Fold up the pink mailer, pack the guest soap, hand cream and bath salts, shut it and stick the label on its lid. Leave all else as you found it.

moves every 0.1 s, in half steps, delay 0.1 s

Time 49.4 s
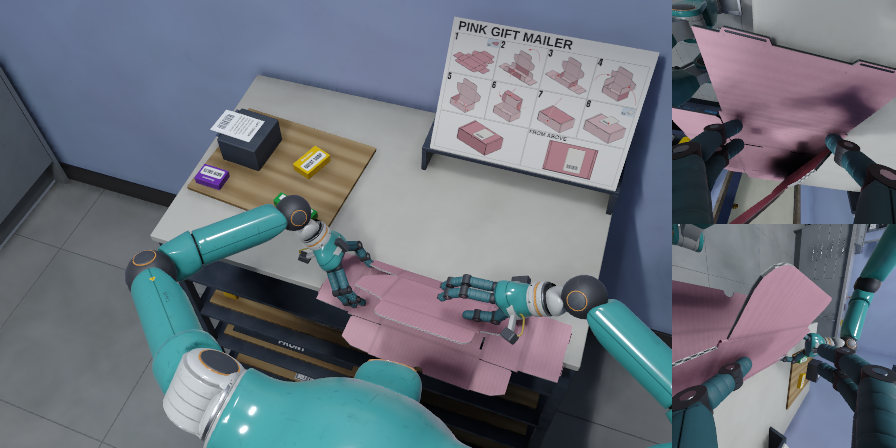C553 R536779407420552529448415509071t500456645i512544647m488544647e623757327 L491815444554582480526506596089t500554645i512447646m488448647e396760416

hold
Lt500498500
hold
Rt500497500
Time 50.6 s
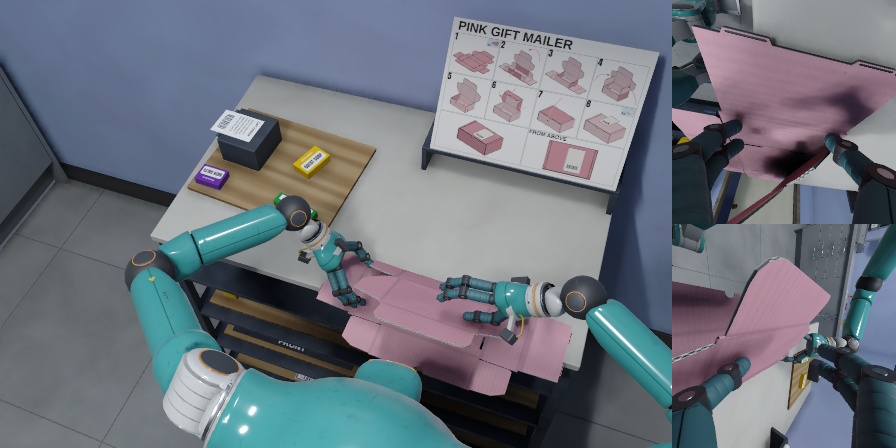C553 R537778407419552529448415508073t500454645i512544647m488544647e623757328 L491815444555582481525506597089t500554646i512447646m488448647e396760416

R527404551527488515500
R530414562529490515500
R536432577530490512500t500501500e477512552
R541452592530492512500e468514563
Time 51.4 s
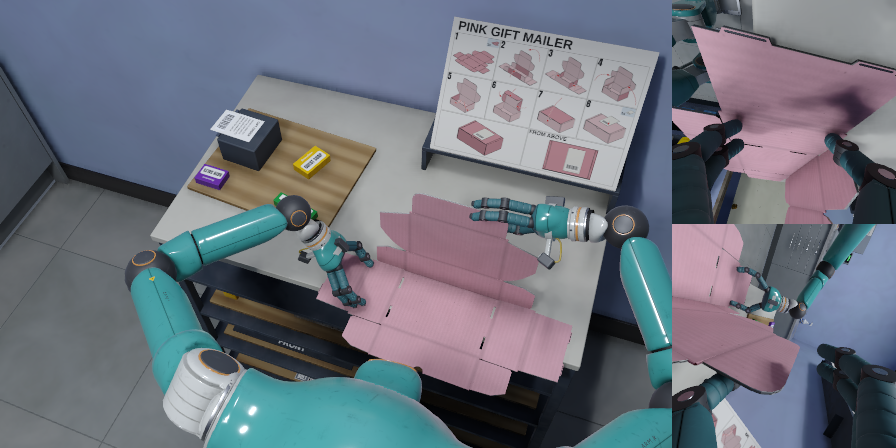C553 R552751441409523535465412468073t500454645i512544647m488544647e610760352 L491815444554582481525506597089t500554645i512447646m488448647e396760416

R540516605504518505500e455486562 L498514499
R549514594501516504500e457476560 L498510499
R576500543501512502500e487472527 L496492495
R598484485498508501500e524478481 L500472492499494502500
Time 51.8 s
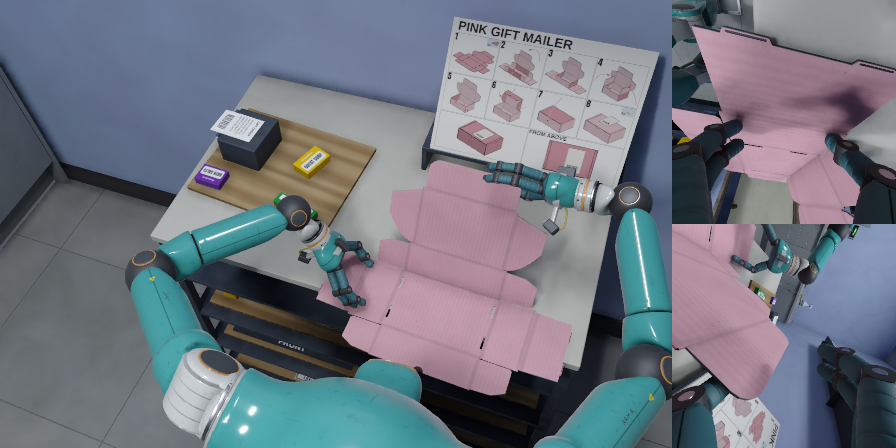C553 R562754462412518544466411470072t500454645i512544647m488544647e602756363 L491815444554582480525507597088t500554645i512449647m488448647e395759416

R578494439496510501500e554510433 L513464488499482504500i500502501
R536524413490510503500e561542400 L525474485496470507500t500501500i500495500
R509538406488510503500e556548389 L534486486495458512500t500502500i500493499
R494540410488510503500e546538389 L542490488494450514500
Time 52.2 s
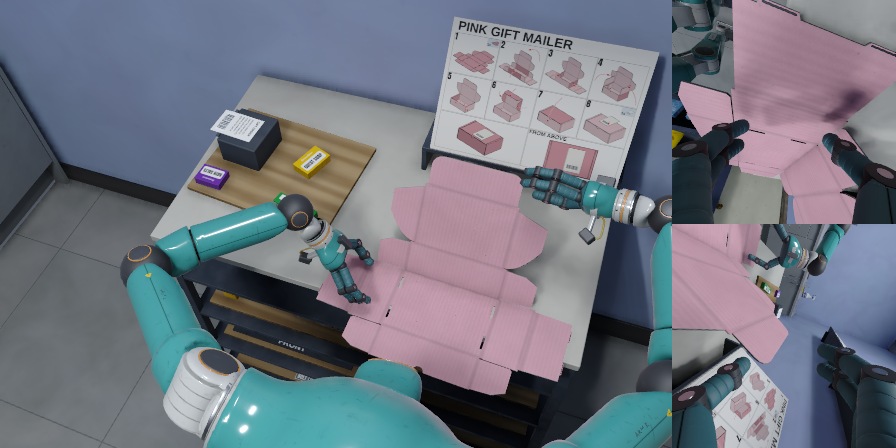C553 R576754448416519550465409476072t500454645i512544647m488544647e615761344 L494808441553584488508509599084t500552646i512452648m488448647e396755418

R490542413489510505500e535530395 L546492485492448515500
R490542411489508505500e527522397 L546492485492446515500
R490540411490508503500e523514398 L548492485492446515500
R490540411490508503500e517508398 L547494483492446515500
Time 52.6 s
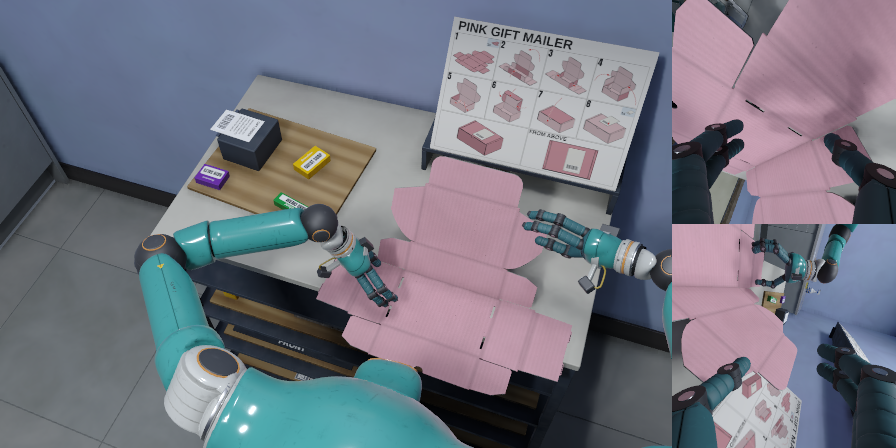C553 R574763428419522555466407487072t500454645i512544647m488544647e621766320 L504806439545589503468513594088t500553646i512448647m488448647e406754423

R492540413489510505500e511500399 L546494485494444514500
R492538413489510505500e507494398 L546490487494446514500
R487546408489508505500e500492396 L548496485492446515500
R479550404489510505500 L546500487492446515500
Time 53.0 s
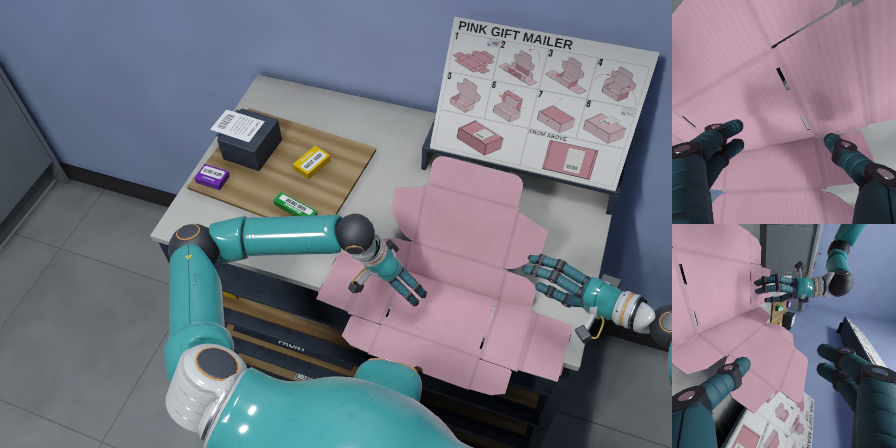C553 R572772409423524560468405497072t500454645i512544647m488544647e623765297 L514805436532594514432512572088t500553646i512448647m488448647e424755428

R457560412490510509500 L543504492493452512500
R431576426492508515500 L538518494495456512500
R418580436495508518500e464548437 L534524495494462510500
R412580439497508518500e457552443 L531522498496468509500
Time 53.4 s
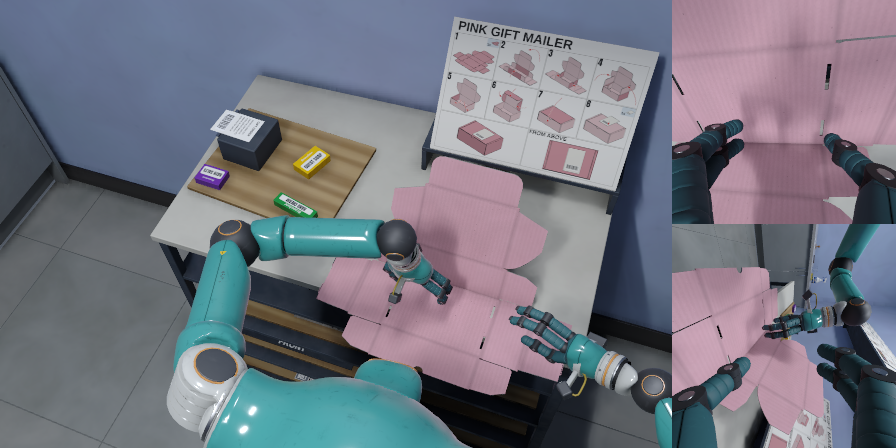C553 R561786391426522564476403505072t500454645i512544647m488544647e617770279 L523807434517597518410508543088t500553646i512448647m488448647e440756428

R410582440497508518500e448558446 L527522499496470509500
R413576443496508516500 L527518499498470507500
R441552460497504511500 L518516497497480505500
R477520486
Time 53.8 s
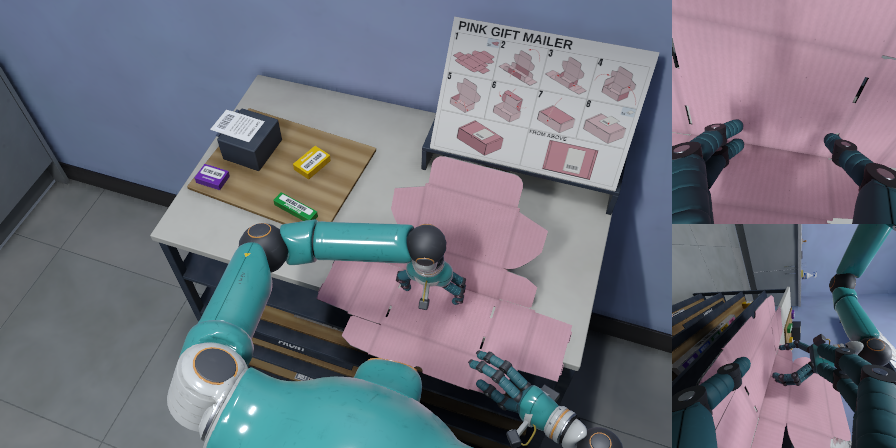C553 R543802379428514568489401509072t500454645i512544647m488544647e606782268 L528811434507598518402503521088t500553646i512448647m488448647e451758426

R498504499498500501500
R501502502
hold
hold
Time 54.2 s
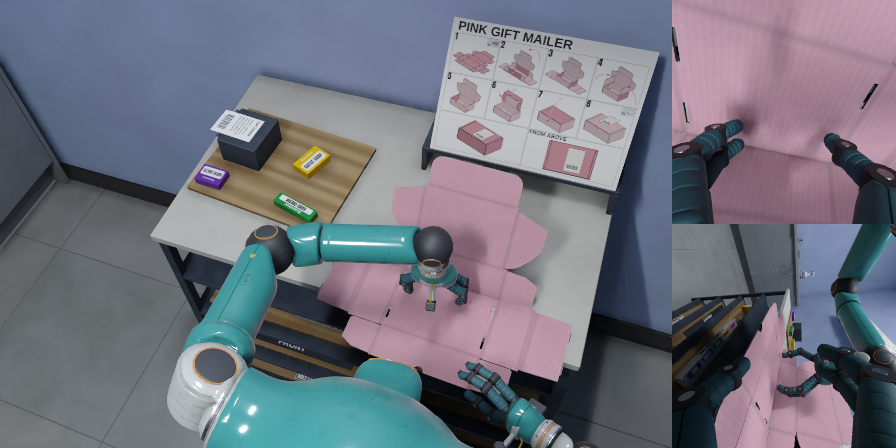C553 R541804378428514568490401509072t500454645i512544647m488544647e605782268 L529812434506598518402502520088t500553646i512448647m488448647e451758426

hold
R502500499
R501500498
hold
hold
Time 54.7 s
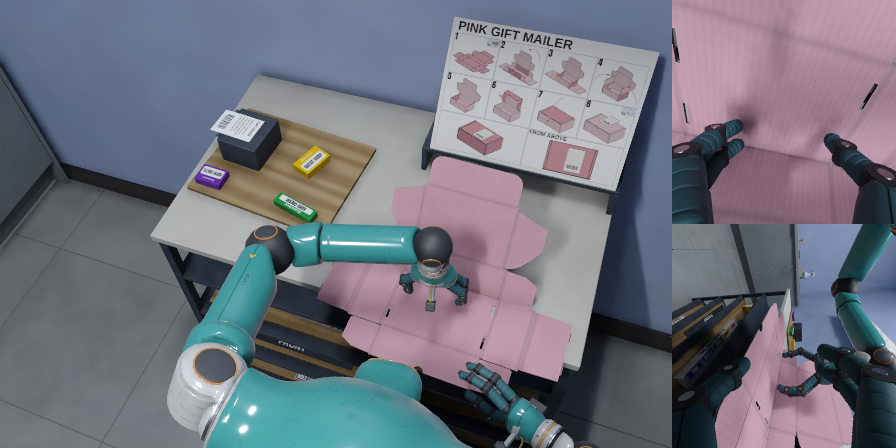C553 R542804378428514568490401510072t500454645i512544647m488544647e605782268 L529812434506598518402502520088t500553646i512448647m488448647e451758426

hold
R482526497500508500500 L504508499500508500500
R470550496500514500500 L508518498500514500500
R478550504500512500500 L505524496500512500500
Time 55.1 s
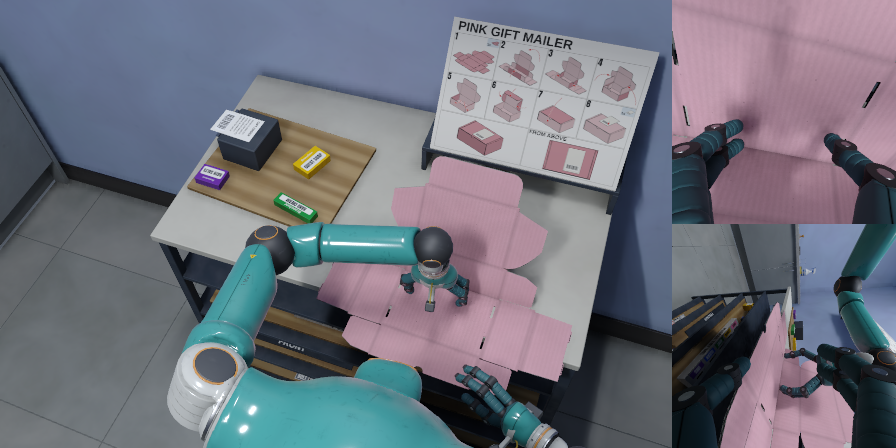C553 R538809378432514572491401510072t500454645i512544647m488544647e601786266 L530814433507598518403502526088t500553646i512448647m488448647e451759426

R495534518 L502522499
R502510551 L501516502
R498486575498500499500e555494593
R497460555495500495500e584448593
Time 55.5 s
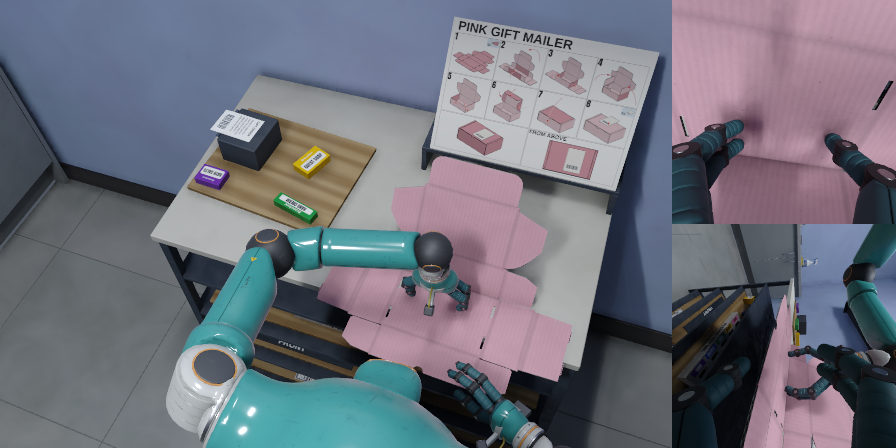C553 R537812388434514573491401510072t500454645i512544647m488544647e604789277 L530815433508598518404503528088t500554645i512449646m488448647e451760426

R498442521494500493500e597402579 Li500499501
R501438512494500493500e593376586 Li500498501
R507446519492500494500e576374593
R515454531492500492500t500506500e552382589
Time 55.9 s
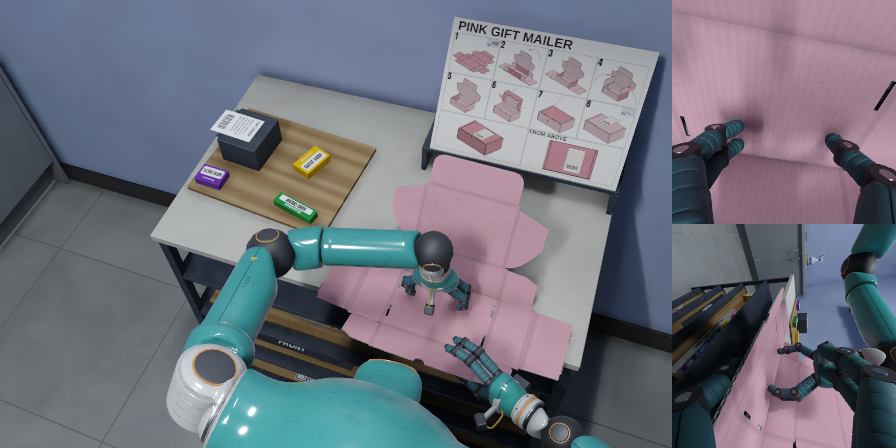C553 R537800392434521572486402516078t500449645i512544647m488544647e622766295 L530815433508598518404503528088t500554645i512449646m488448647e451759426

R520458548491498490500t500508500e534394586 L498520501t500499501
R524464562490494486500t500509500 Lt500499501i500498501
R525482568487490485500t500510500
R524494570487486483500t500511500
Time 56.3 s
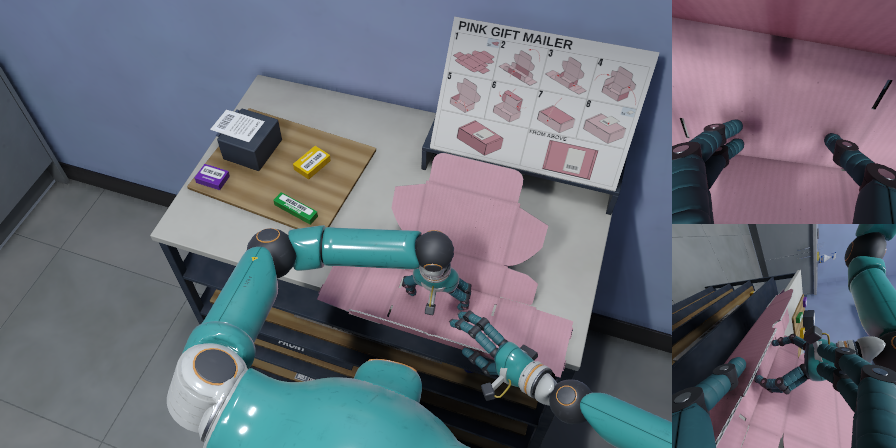C553 R541794402433533567477406524076t500451645i512544647m488544647e627745313 L530815433508598518404503527088t500553646i512446647m488448647e451760426

R519508569484484480500t500510500
R514512558486486481500t500509500 Li500501501
R510508535493492490500t500505500
Rt500501500 Li500502501
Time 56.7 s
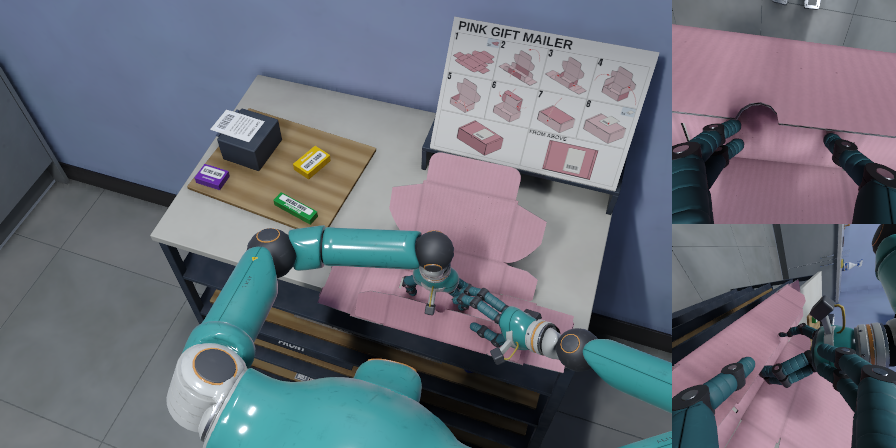C553 R543796413432546557465411531066t500461645i512544647m488544647e625735327 L530815434508598518404502527088t500552646i512445647m488448647e452760426

Rt500498500 Lt500501500
Rt500497501 Li500503500
Rt500495501
Rt500494501 Li500503500
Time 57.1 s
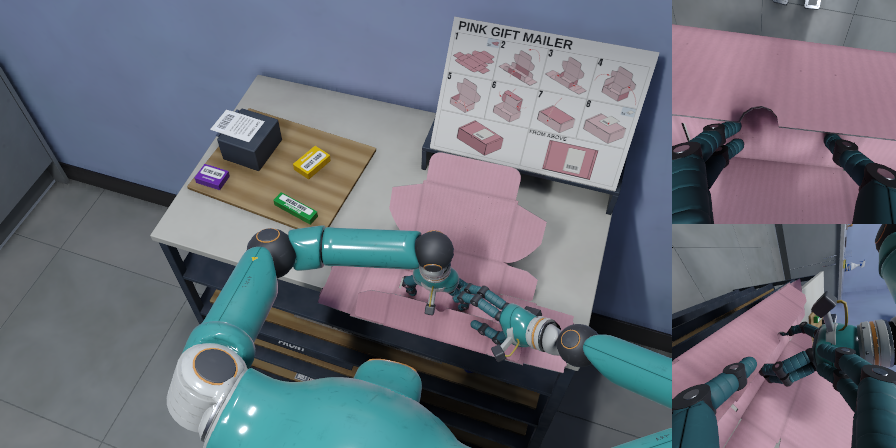C553 R544796413432547557465412531066t500461646i512544647m488544647e625735328 L530815433508598518404503528089t500553645i512446646m488448647e451760426

Rt500493500 Li500504501
Rt500492500 Li500504501
Rt500492500
R494500487505502503500t500492500 Li500505501
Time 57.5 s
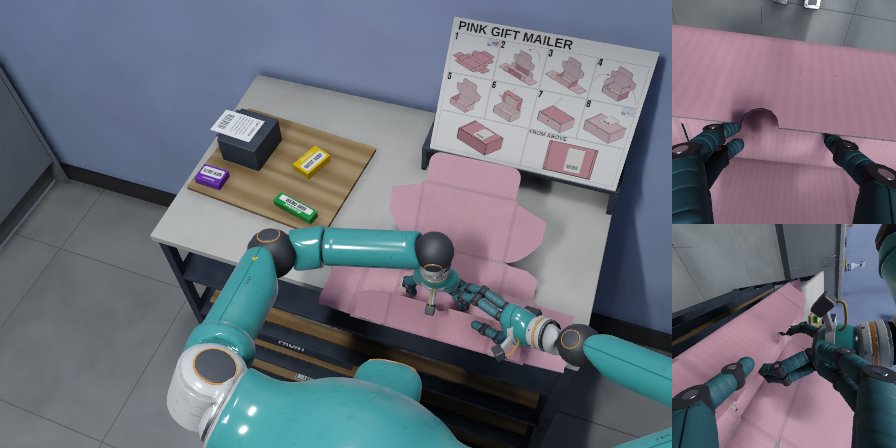C553 R544796413432547557465412530069t500458646i512544647m488544647e625735328 L530815433508598518404503528089t500553645i512446646m488448647e452760426

R486494458511510511500t500492500 Lt500501501
R480490435518514520500
R476500424520514519500e506580405 Li500506501
R470518417519512517500e498578413
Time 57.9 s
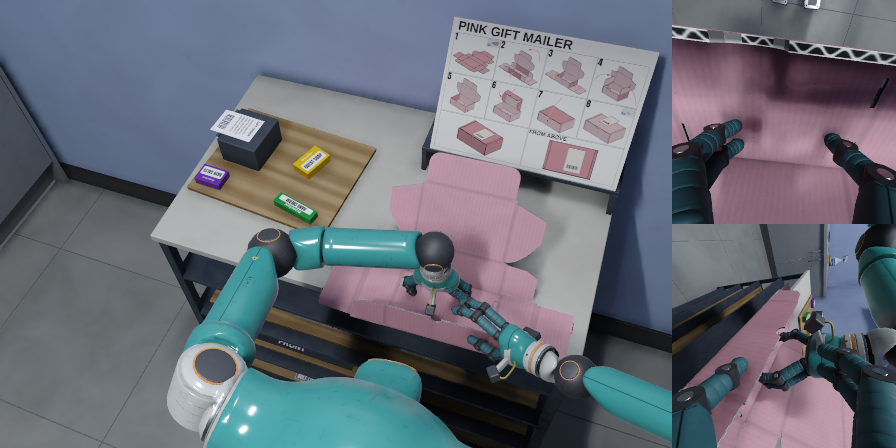C553 R541795401434532568477405523076t500451646i512544647m488544647e627745312 L531815433508598518404502528089t500554646i512447647m488448647e452760426

R474518437514508513500t500502500e493560438
R486508473t500504500e495530468
hold
hold
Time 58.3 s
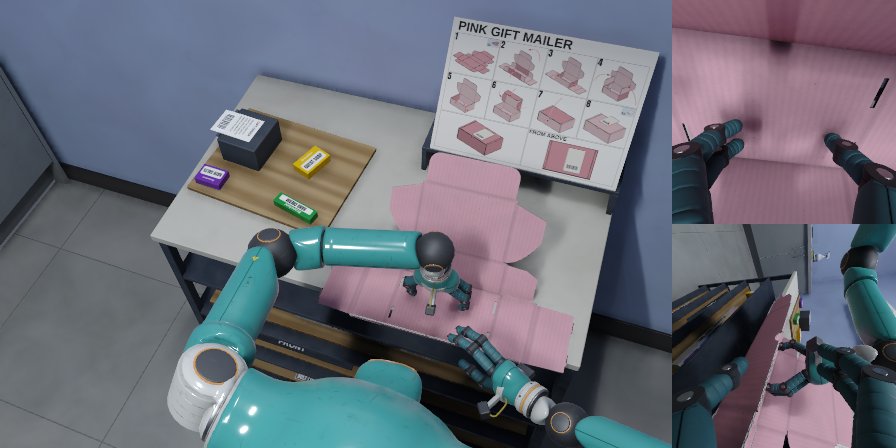C553 R538797393435524572484403518074t500453646i512544647m488544647e627753304 L531815433508598518404502528089t500554646i512447647m488448647e452760426

Lt500500499
Rt500501500 Li500506500
hold
R498500501
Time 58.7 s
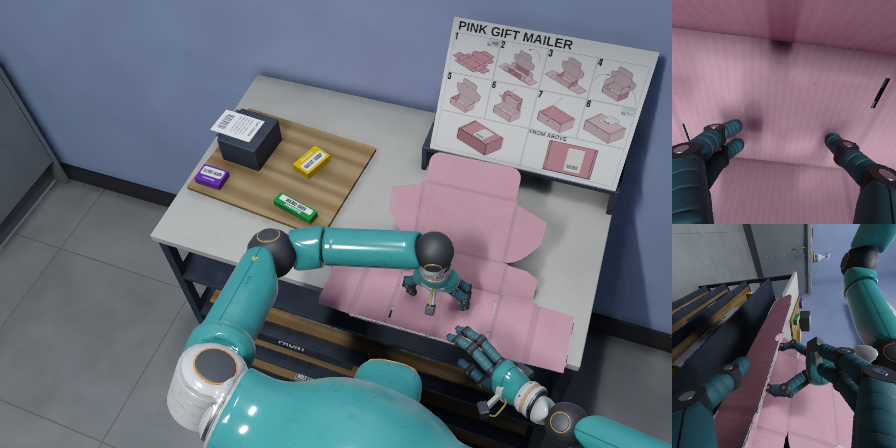C553 R537797393435524572484403518073t500454646i512544647m488544647e627753304 L531815433508598518404503528089t500554645i512447646m488448647e451760426

hold
Lt500500501i500507501
R501500502 Lt500499501
hold
R503500497t500505500i500495500m500495500
R514500484t500512500i500488500m500488500e500496469
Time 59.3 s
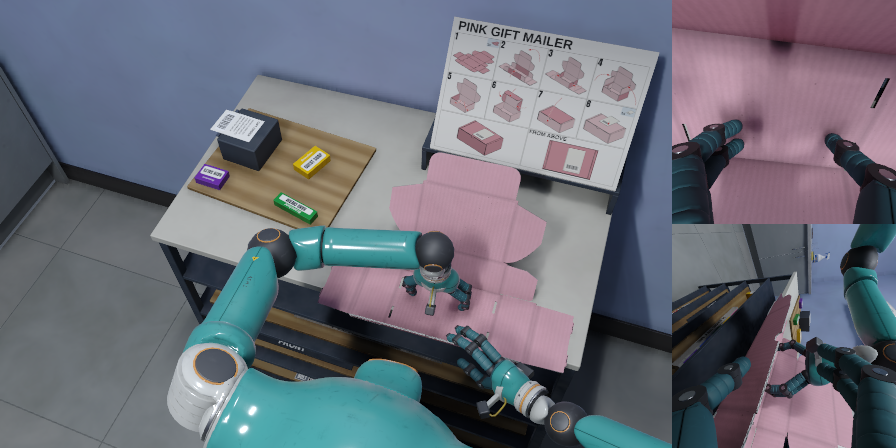C553 R537797393435524572484403518072t500455646i512544647m488544647e627753304 L530815433508598518404503528089t500554645i512447646m488448647e452760426

R526500468499500502500t500512500i500488500m500488500e500488448 L496516499t500499501
R533502462t500512500i500488500m500488500e500474448 L496518499i500508501
R531504464493502506500t500502500i500498500m500498500
R531504469480504518500t500509498i500493499m500493499
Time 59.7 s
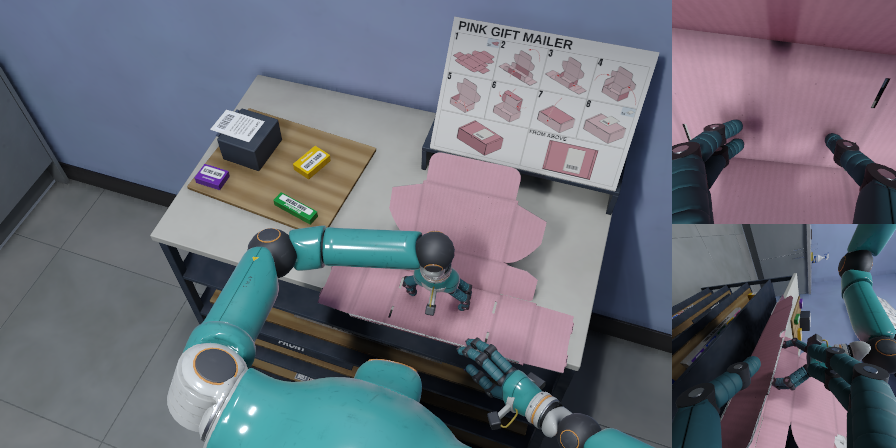C553 R543797386435524572485403519045t500468646i512531647m488531647e627747294 L531815433508598518404502528089t500554646i512447646m488448647e452759426

R530510473469504530500t500506500i500494500m500494500 Li500507502
R532512474464504535500t500509498i500493498m500493498
R532512472460506536500t500501501i500498500m500498500
R534514472457506539500t500505499i500495499m500495499 Lt500498500i500507501
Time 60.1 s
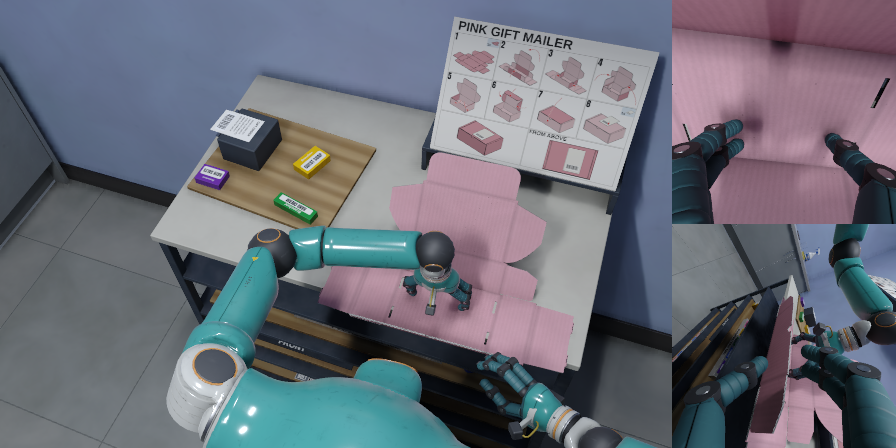C553 R550799379431526568506409541032t500476645i512525646m488525646e627735295 L531815433508598518404503528089t500554646i512448647m488448647e452760426

R532514474457506541500t500498501i500500501m500500501
R531516477457506539500
R528516480457506539500
R520520490459506539500 Lt500497501
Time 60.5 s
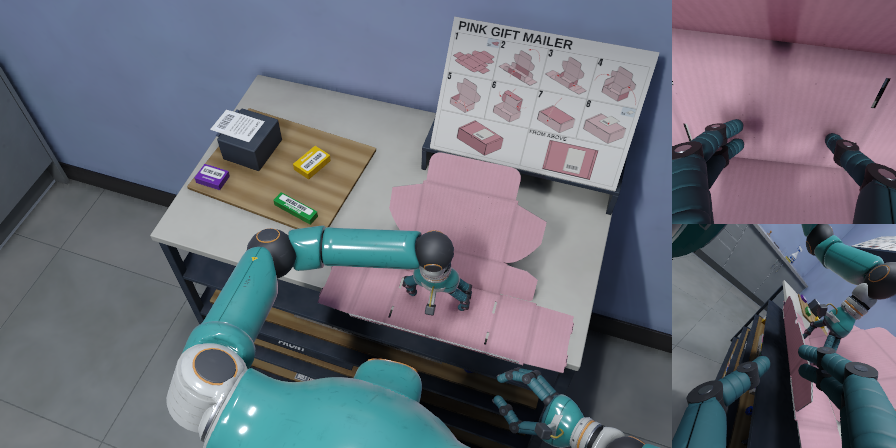C553 R557803373427526562532433567032t500475645i512524647m488524647e627731295 L531815433508598518404503528089t500554645i512448647m488448647e451760426

R513524501459506539500
R507526504457506539500
R507528504457506539500
R508526506459506539500
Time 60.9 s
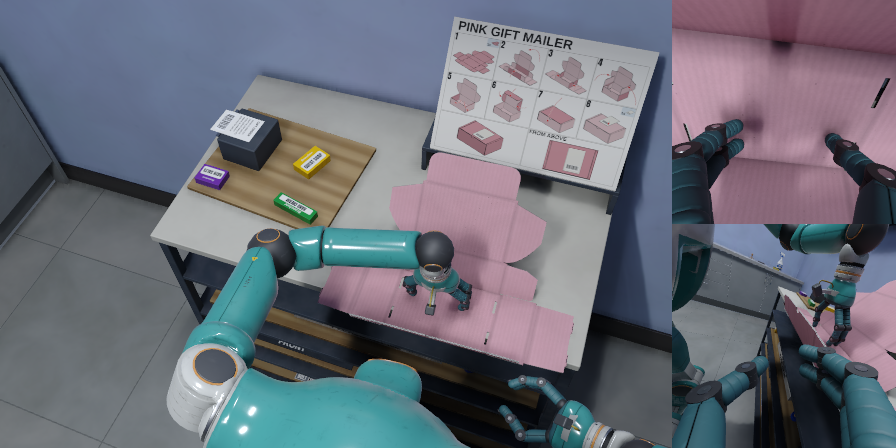C553 R559808372422523558550469581033t500474646i512524647m488524647e628735300 L531815433508598518404503528089t500554646i512448647m488448647e451760426

R506526507460504536500e502520537 Li500507500
R504516505473502522500e501510527
R501506504490502509500e501502510 Lt500496500
hold
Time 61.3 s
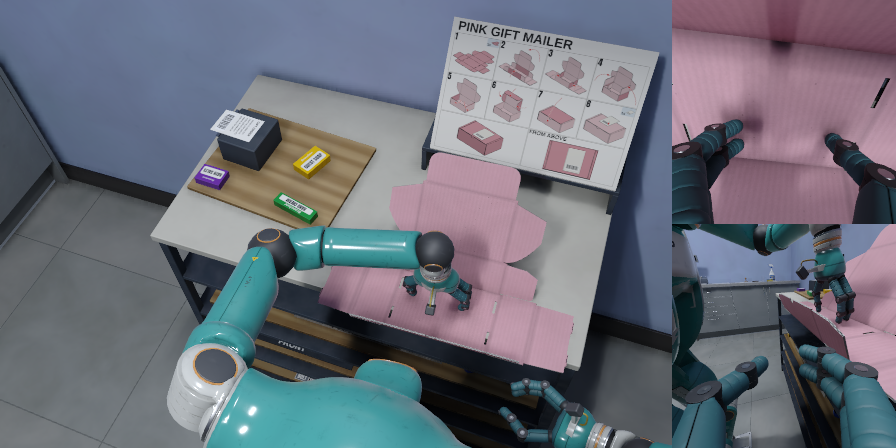C553 R561812373418519554555500583033t500474646i512524647m488524647e628738306 L531815433508598518404502528089t500554646i512448646m488448647e452760426

R500500500
R502502501
R513502509499494498500 Li500508501
R520500519500488500500
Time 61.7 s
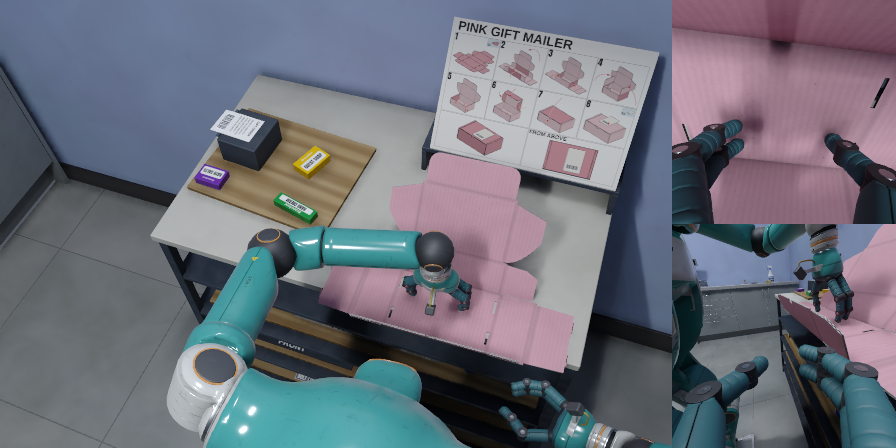C553 R561812373418519554555500583033t500474646i512524647m488524647e628737307 L530815433508598518404503528089t500554645i512447646m488448647e452760426

R494500529500488500500
R460500536500490500500 Lt500496501
R469498546500490500500
R498498552500492500500
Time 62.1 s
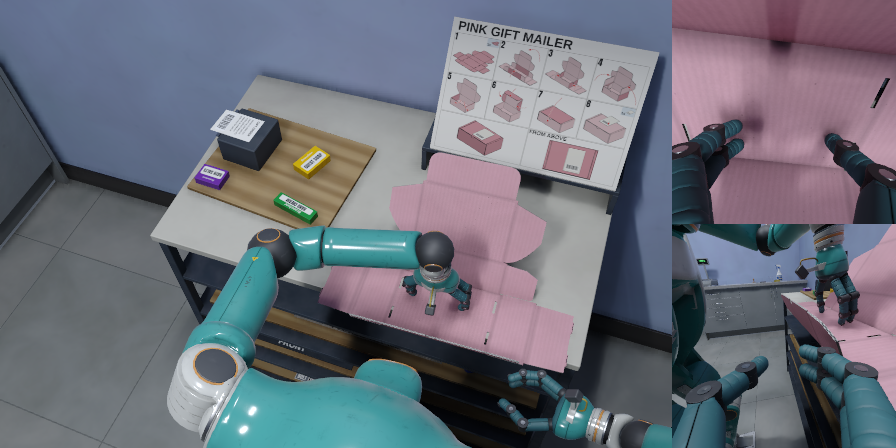C553 R557812380414519547548500588033t500474646i512524647m488524647e628740315 L530815433508598518404503528089t500553645i512447646m488448647e452760426

R511494555500492500500 Li500509501
R509490556500490500500i500501500
R496488553500490500500 Li500509502
R482488547500492500500
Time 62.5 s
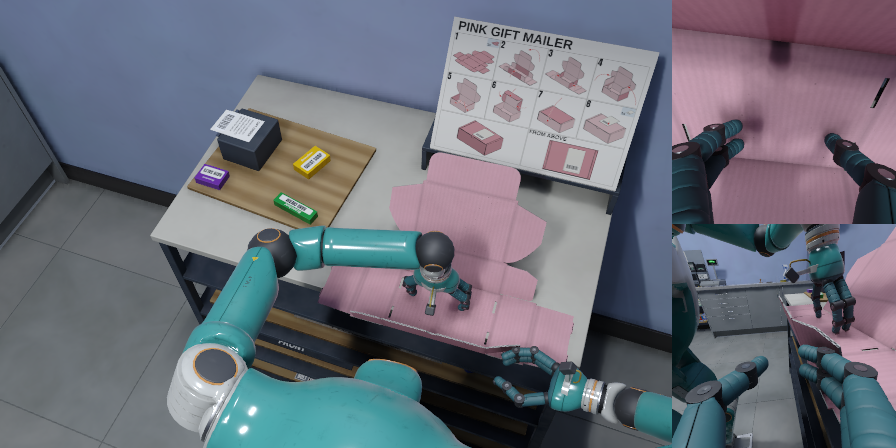C553 R559810391410519540541500591032t500474646i512524647m488524647e626740325 L531815433508598518404502528089t500554645i512447646m488448647e452760426

R467490538i500502500
R455494531
R450496531
R452496530i500503501
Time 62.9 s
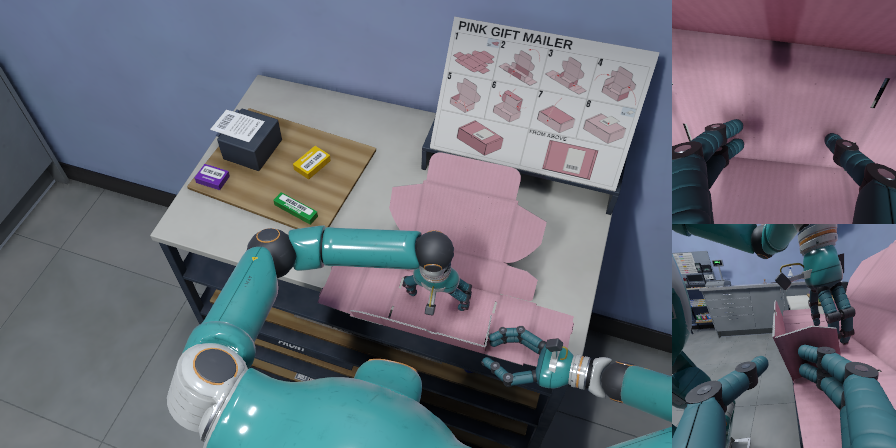C553 R551808399409518538539500592033t500474646i512524646m488524647e624742331 L531815433508598518404503528089t500554645i512448647m488448647e451760426

R452498528i500501501 Li500509501
R453498526
R469498517i500499500
R490500507
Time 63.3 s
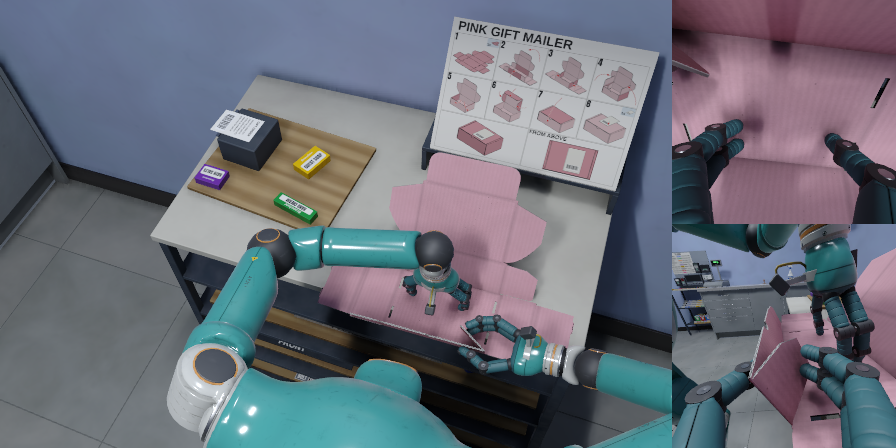C553 R541807404409519538539500592035t500473646i512526647m488525647e622744336 L531815433508598518404503528089t500554645i512448647m488448647e451760426

Rt500501500 Lt500495501i500509500
hold
hold
R539502485
R578502466e515472465
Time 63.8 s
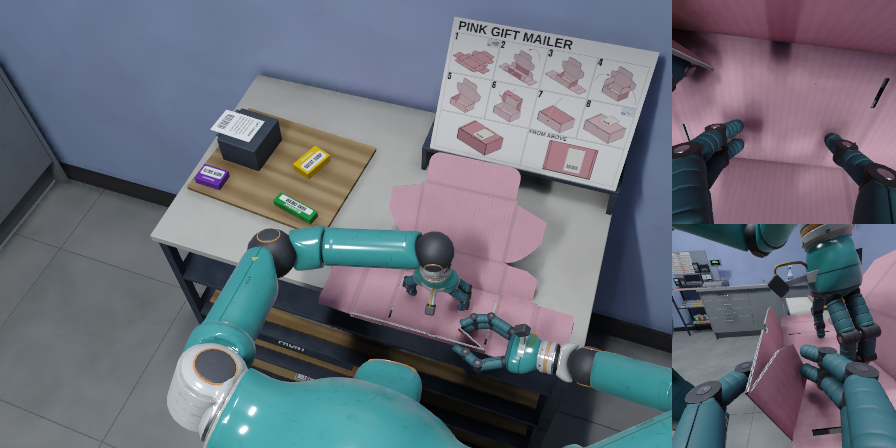C553 R541807404409518538539500592034t500473646i512525647m488525647e623744335 L530815433508598518404503528088t500554646i512448646m488448647e452760426

R594502459500502500500 Li500508501
R594502463500504500500
R591504468498512501500
R587502484500518500500 Li500507501
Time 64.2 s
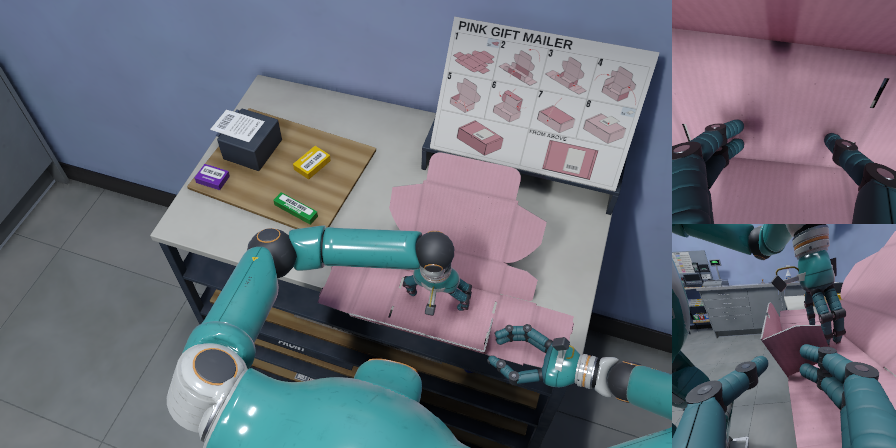C553 R562808396411519541542500591034t500474646i512525647m488525647e626738324 L530815433508598518404502528088t500553646i512449646m488448647e452760426

R572504528500518500500
R553504570500516500500
R542506590500516500500 Lt500496500
R540506593500516500500
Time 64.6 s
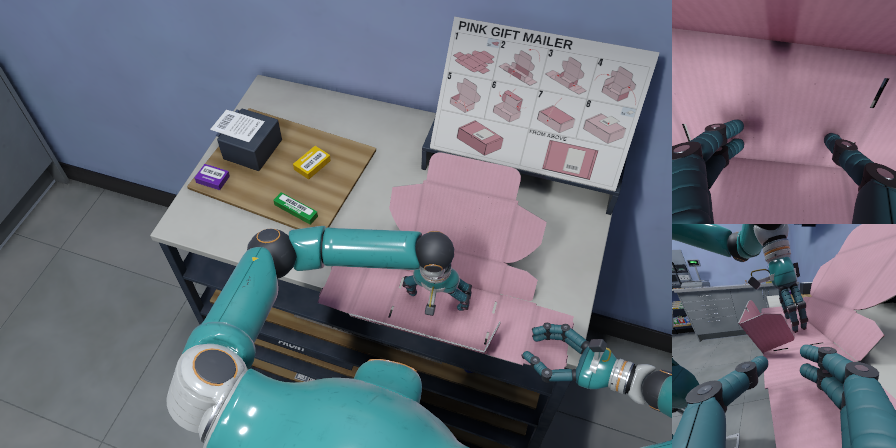C553 R576808405417519552553500585034t500474646i512525647m488525647e625741326 L530815433508598518404502528088t500553646i512448646m488448647e452760426

R540508591500514500500 Lt500496500i500507501
R539506593500514500500
R539506593499516498500e476522556
R541506592499516498500 Li500506501
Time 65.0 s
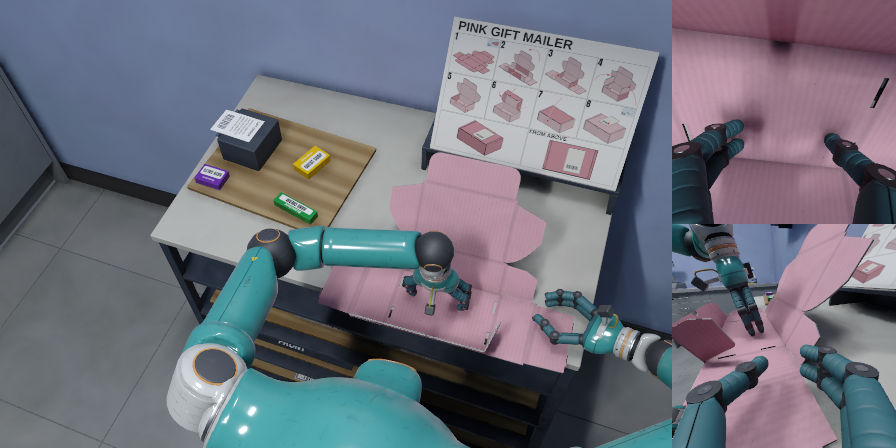C553 R585810425423519561562500579034t500474646i512525647m488525647e621747338 L530815433508598518404503528088t500553645i512448646m488448647e451760426

R539506593500516500500
R529508587500514500500
R491506563500506500500
R451502532500496500500
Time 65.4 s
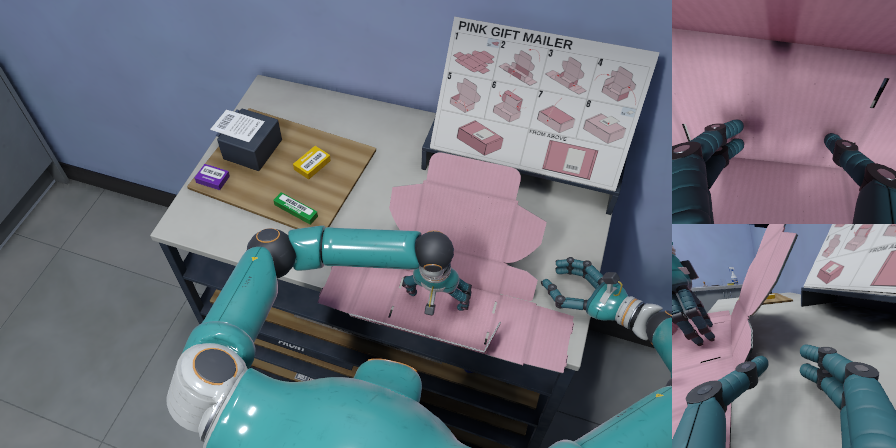C553 R592811444429519568569500572034t500474646i512525647m488525647e613754350 L530815433508598518404503528088t500553645i512448646m488448647e451760426

R448502494499490498500
R464502467499486498500
R470500459500480500500
R467496466501476502500t500499500 Li500506502
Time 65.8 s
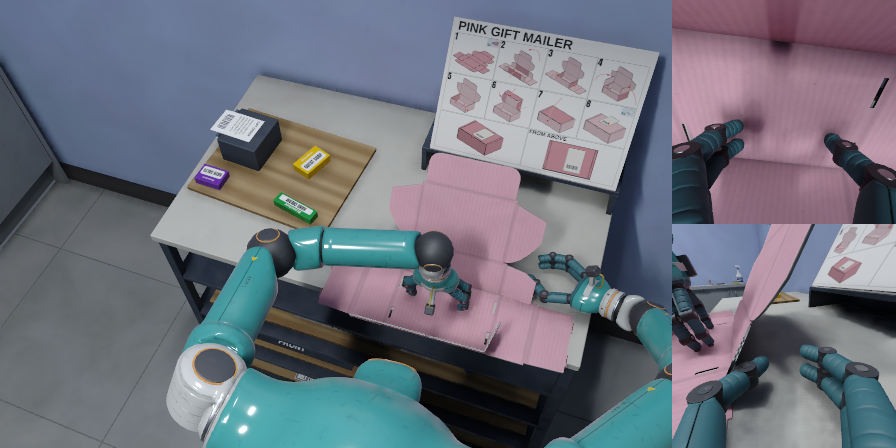C553 R582811441423519561562500578033t500475646i512525647m488525647e614752349 L530815433508598518404503528088t500553645i512448646m488448647e451760426

R461494480498472501500
R455494494498472501500
R450496508500478500500 Li500505501
R446498515500486500500t500498500
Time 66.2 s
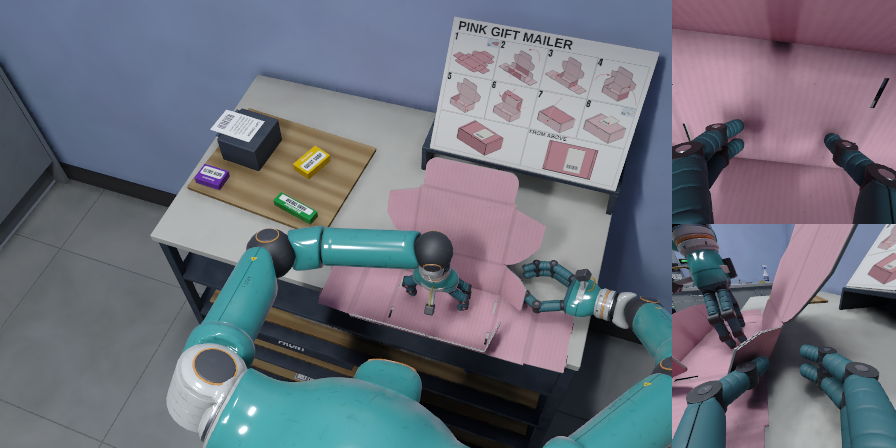C553 R573809437413519545546500589032t500475645i512525647m488525647e611752354 L530815433509598518404503528088t500553645i512449647m488448647e451760426

R444496516
R442496514e494484514 Lt500496501
R444496514500500500500 Li500504501
R448498515
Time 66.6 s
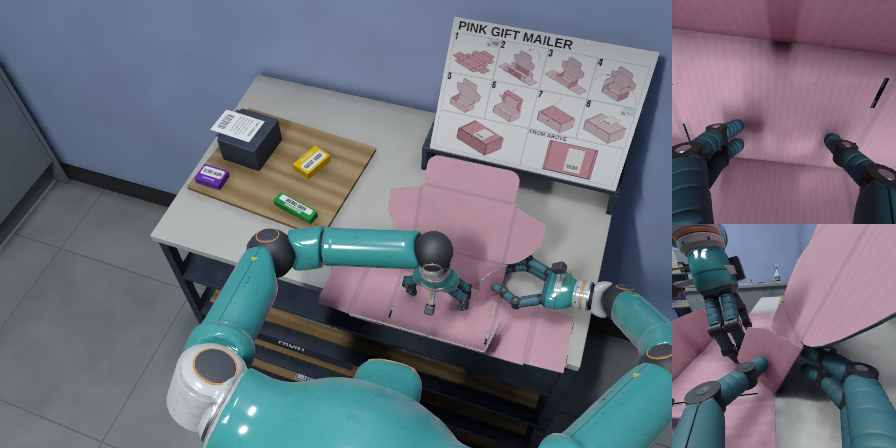C553 R560808440411519541542500591034t500474645i512526647m488525647e608750358 L530815433508598518404503528088t500553645i512449647m488448647e451760426

R468498511
Rt500499501 Lt500497501
Ri500498500 Li500504500
Rt500500501
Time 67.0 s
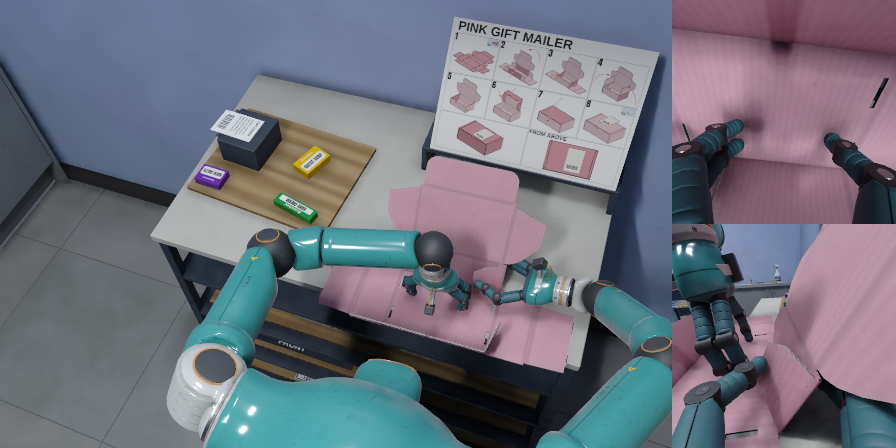C553 R555808441411519541542500591035t500473646i512526647m488525647e608749359 L530815433508598518404503528087t500553646i512448647m488448647e451760426

Rt500501500i500498499
hold
Ri500498499
Rt500501500 Li500503501
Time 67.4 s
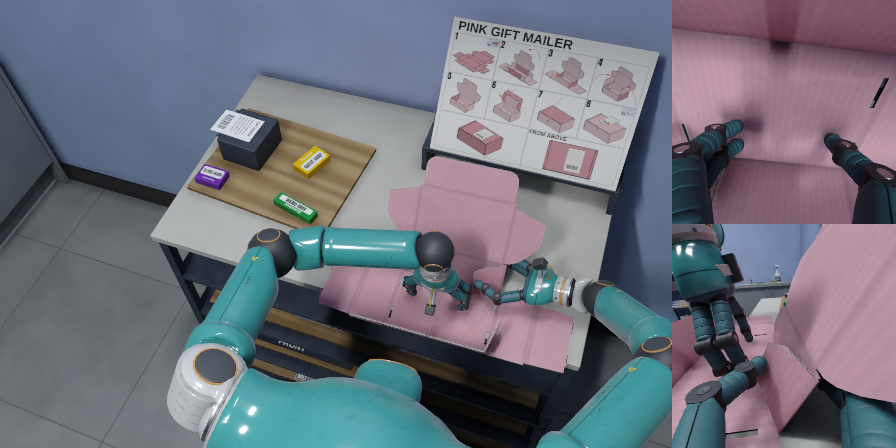C553 R555808441411519541542500591035t500473646i512525647m488525647e608749359 L530815433508598518404502528087t500553646i512448646m488448647e452760426

R508502500 Lt500497500
R544502488t500502499
R582504475
R602504469 Lt500498500
R600502466i500500501
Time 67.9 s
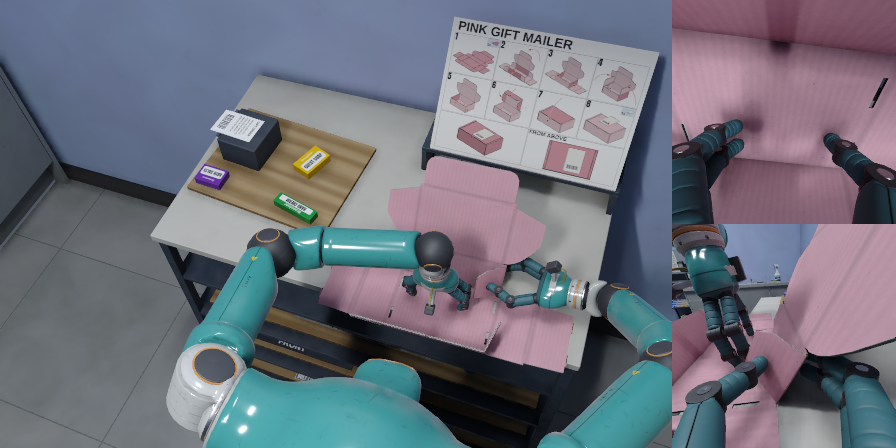C553 R567808437411519541542500591033t500475645i512524646m488525647e611750355 L530815433508598518404503528087t500553645i512448646m488448647e451760426

R592500458504500499500t500499500i500501500
R577498447511498495500i500501500
R539498431525498487500 Lt500498501
R501496416538498481500e551456421
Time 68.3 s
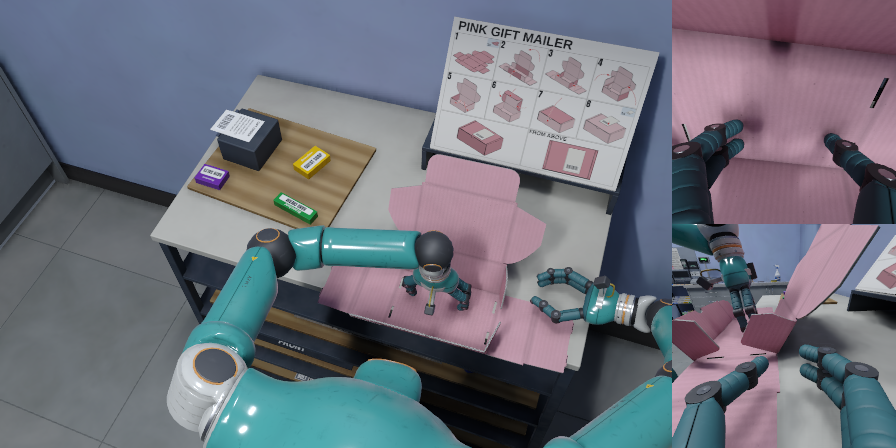C553 R585808427411520542541492591033t500474645i512525646m488525647e617749345 L530815433508598518404503528088t500553645i512448646m488448647e451760426

R482496405544496479500
R478494400547496476500 Lt500498501
R479494396551496475500
R480494398551494475500
